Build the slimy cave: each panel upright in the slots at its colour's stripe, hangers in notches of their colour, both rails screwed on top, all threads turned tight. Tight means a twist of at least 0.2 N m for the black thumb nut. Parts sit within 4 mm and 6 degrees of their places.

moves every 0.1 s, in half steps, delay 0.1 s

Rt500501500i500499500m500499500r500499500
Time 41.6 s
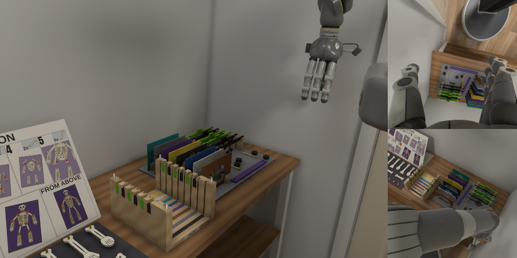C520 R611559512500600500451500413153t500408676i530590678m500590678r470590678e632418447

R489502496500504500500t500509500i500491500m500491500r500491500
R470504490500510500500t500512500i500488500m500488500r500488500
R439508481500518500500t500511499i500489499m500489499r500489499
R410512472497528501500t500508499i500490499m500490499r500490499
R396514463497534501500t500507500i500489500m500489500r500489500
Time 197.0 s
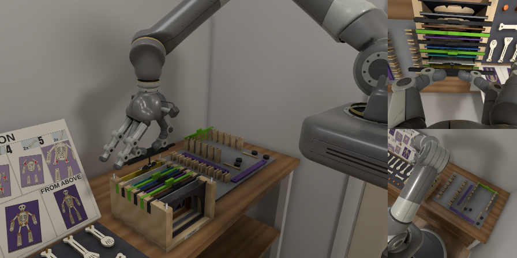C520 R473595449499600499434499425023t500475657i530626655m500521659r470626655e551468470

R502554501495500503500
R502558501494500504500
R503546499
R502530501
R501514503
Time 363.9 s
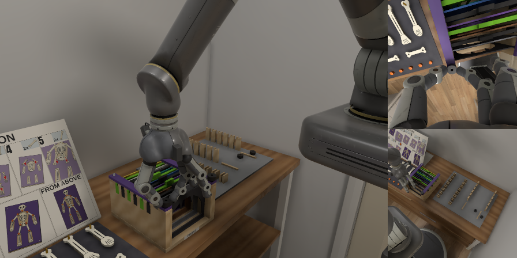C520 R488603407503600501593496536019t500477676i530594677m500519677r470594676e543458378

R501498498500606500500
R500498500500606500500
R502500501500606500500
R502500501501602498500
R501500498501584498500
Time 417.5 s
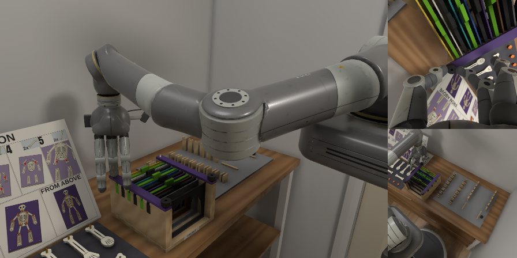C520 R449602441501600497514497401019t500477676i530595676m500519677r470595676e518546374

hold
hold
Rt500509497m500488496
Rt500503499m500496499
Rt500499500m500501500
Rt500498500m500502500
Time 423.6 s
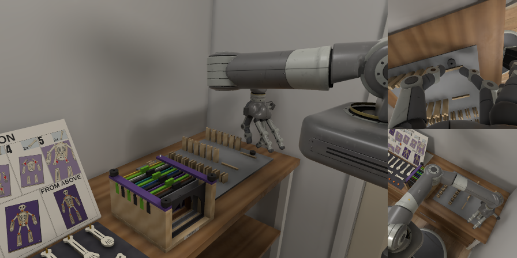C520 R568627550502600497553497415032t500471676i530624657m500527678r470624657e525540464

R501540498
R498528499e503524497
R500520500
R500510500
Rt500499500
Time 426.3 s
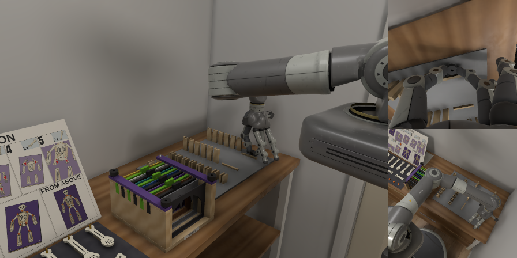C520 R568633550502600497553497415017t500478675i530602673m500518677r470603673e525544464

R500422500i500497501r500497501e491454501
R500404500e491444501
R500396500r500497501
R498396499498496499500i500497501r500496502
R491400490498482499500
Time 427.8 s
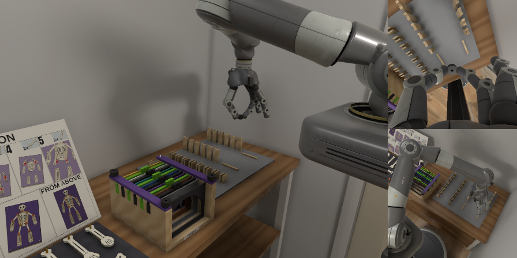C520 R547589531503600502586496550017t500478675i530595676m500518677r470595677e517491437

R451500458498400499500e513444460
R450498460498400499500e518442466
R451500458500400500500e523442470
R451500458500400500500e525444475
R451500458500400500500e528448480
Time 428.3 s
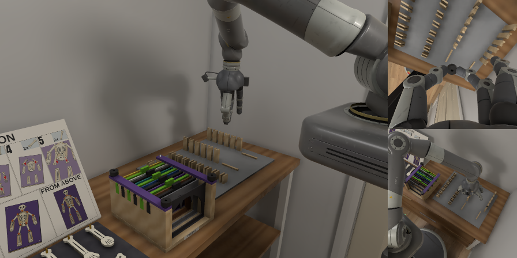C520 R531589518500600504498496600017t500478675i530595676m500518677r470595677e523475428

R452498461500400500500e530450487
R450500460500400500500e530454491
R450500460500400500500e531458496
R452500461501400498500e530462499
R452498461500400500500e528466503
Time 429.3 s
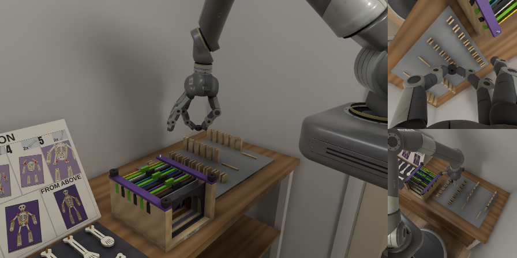C520 R505589497497600499404497472017t500478675i530595676m500518677r470595677e537456428

R450500460500400500500e513492511
R450500460498402499500e509494511
R450498460498402499500e505496510
R450500460499400502500e503498509
R451500458499400502500
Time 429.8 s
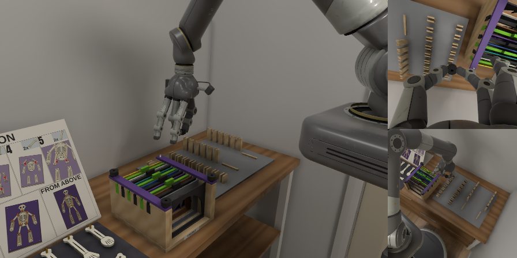C520 R492589486499600497468497405017t500478675i530595676m500518677r470595677e539455430

R452500461500404500500
R460500468500420500500
R468500475499438502500
R474500478499446502500
R477510480500450500500e509506537
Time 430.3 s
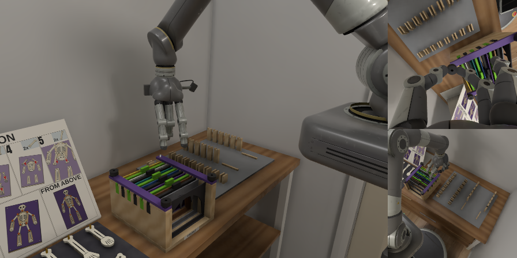C520 R481589477501600497543497410017t500478675i530595676m500518677r470595677e539456433

R479524480500456500500e513512561
R484530490500470500500e508516558
R493532496e501516540
R499524497499498502500e500512525
hold
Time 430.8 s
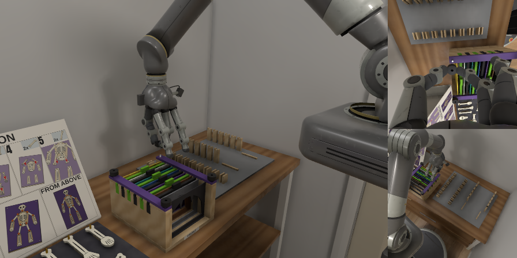C520 R477596473502600498567497426017t500478675i530595676m500518677r470595677e541459445

R502500501500500500500
hold
hold
hold
hold
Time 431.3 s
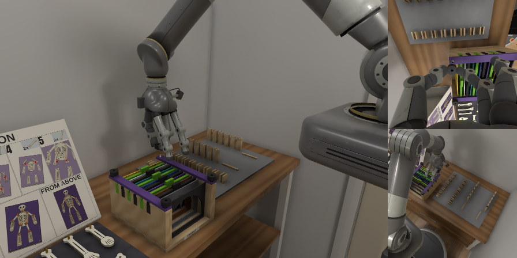C520 R477597473502600498567497426017t500478675i530595676m500518677r470595677e541459445

R504508501
R508518503e503506516
R508520503e505508523
R507516504
R504512501
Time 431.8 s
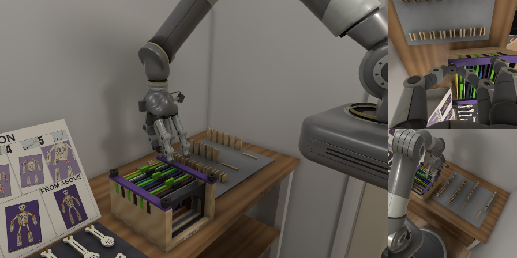C520 R478600474502600498567497426017t500478675i530595676m500518677r470595677e541461449

R501510498e503506516
R500510500
R501508503
R500504500
hold
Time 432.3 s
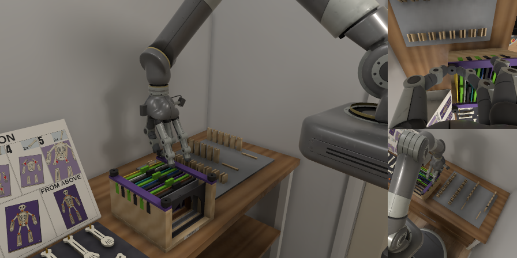C520 R478603474502600498567497426017t500478675i530595676m500518677r470595677e541462451

hold
R500500500499516502500e506500513
R502500501499534502500
R502500501500552500500
R500500500500568500500
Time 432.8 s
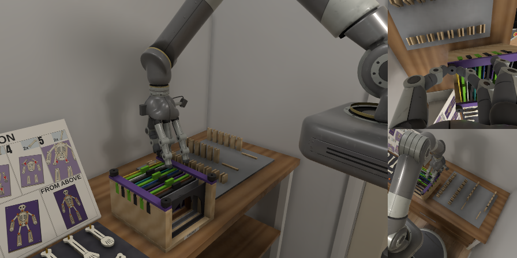C520 R478602474501600497553497415017t500478675i530595676m500518677r470595677e541462451

R500500500500590500500
R502500501500606500500
R502500501500612500500
R502500501500614500500
R502500501498614499500
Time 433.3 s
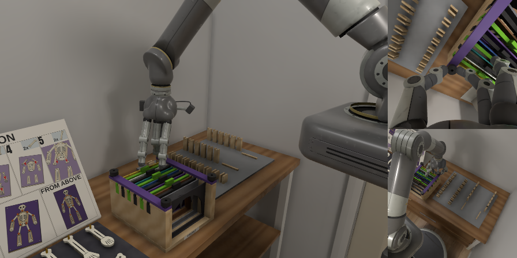C520 R478603474498600497464497407017t500478675i530595676m500518677r470595677e538461443

R502500501498614499500
R503500499500614500500
R501500498501612498500e477506444
R501500498501612498500
R501500498500614500500
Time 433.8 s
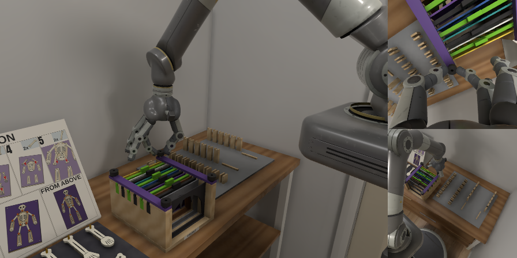C520 R478603474497600499401497489017t500478675i530595676m500518677r470595677e533462430

R501500498500614500500
R501500498500614500500e474520440
R501500498500614500500
R501500498500614500500
R501500498500612500500
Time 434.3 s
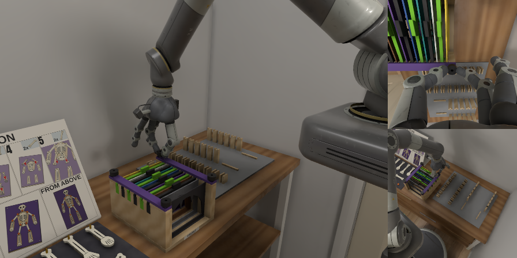C520 R478603474498600503445496583017t500478675i530595676m500518677r470595677e526467416

R501500498501612498500e472540444
R499500497501612498500
R498500499500614500500
R500500500499614502500
R500500500500614500500e478550459
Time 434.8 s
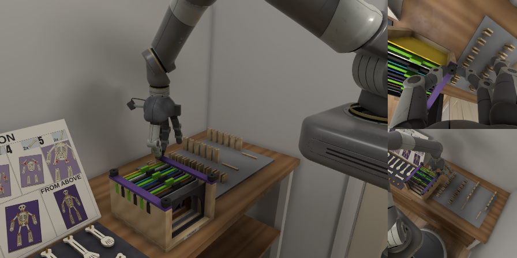C520 R479603474502600503548497588017t500478675i530595676m500519677r470595677e520478403

R498500499500614500500
R498500499500612500500
R500500500500612500500t500517494
R500500500500614500500e486550474
R500500500500614500500
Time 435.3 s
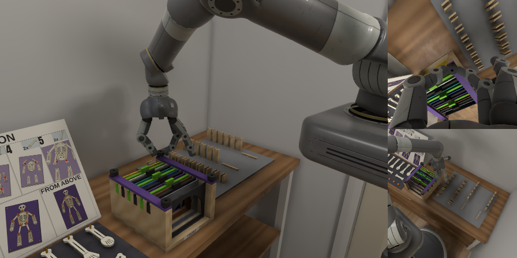C520 R478603474503600500600497499018t500478675i530595676m500518677r470595677e515492394

R500500500500614500500m500473488
R499500502500612500500t500516494m500474488e489550482
R500502500500608500500e490556480
R500500500500588500500m500474489e492556480
R500500500499562502500
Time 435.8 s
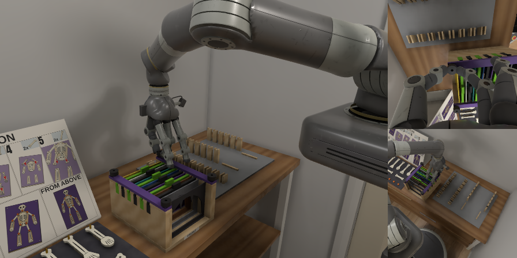C520 R478603474502600497549497413018t500478675i530595676m500518677r470595677e513506388

R500500500499532502500
hold
hold
Rt500511496m500481493
R503500499500496500500t500504499m500493498
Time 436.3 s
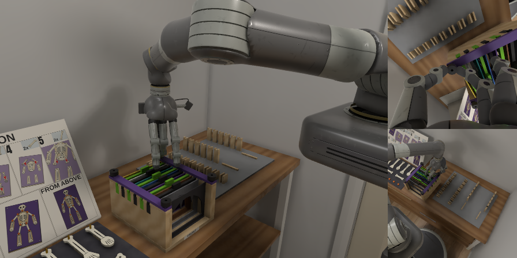C520 R478603474500600497530497405018t500478675i530595676m500519678r470595677e512508387

R503500499501492498500t500499500m500501500
R501500498501484498500t500498500m500502500
R500502500500464500500t500497500m500503500
R502500501500444500500t500497500m500504500
R502500501500420500500t500496500i500514492m500505500r500515492e504468512
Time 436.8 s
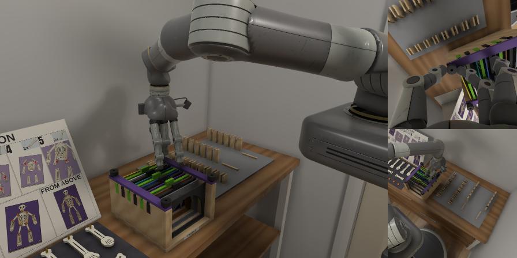C520 R478603474501600497549497413024t500474676i530595676m500521678r470595677e513504388

R500500500500400500500i500517491r500518490
R501498503500394500500t500498500i500517490m500503500r500518489
R501498503500392500500i500515490r500515490
R500498500500392500500i500514490r500513490e509460516
R500498500500392500500r500510492
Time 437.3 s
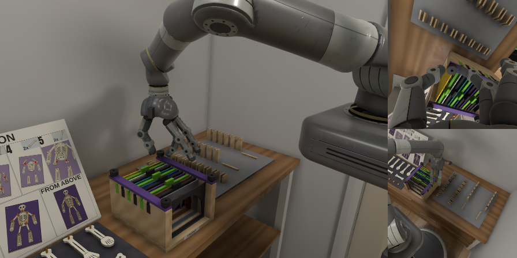C520 R478603474503600499599497490032t500471676i530615664m500526678r470617664e515492393

R500500500500394500500i500507495
R502500501500394500500
R502498501502392501500
R500498500502392501500r500501499
R500498500500394500500i500501499e518458535
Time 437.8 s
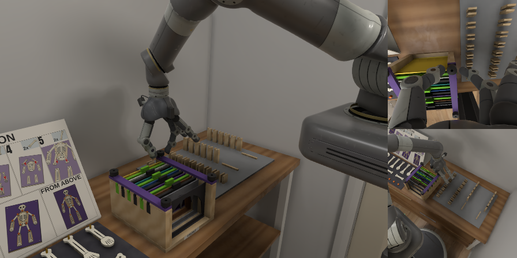C520 R478603474502600503551496586032t500471676i530624658m500526678r470624658e520479401

R500500500500394500500
R500500500500392500500
R500498500500392500500i500502498
R500498500500394500500e522468548
R500498500500394500500
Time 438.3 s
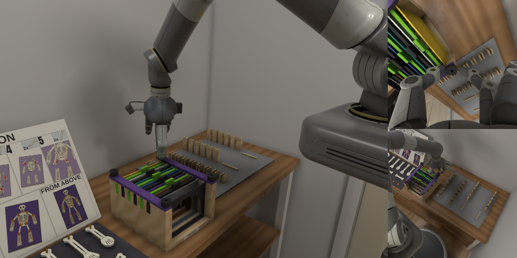C520 R478603474498600504462496592032t500471676i530623658m500526678r470625657e525468413

R500500500500392500500
R502500501500392500500
R502500501498394499500e519484549
R500498500498394499500
R501500498500392500500
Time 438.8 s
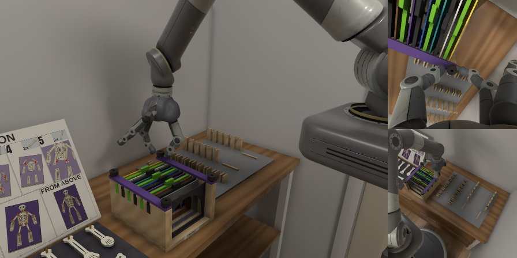C520 R478603474496600500401496515032t500471676i530623659m500526678r470625657e532463428

R500500500500392500500
R502498501500394500500
R500500500500394500500e518496542
R500500500500394500500
R500500500500394500500
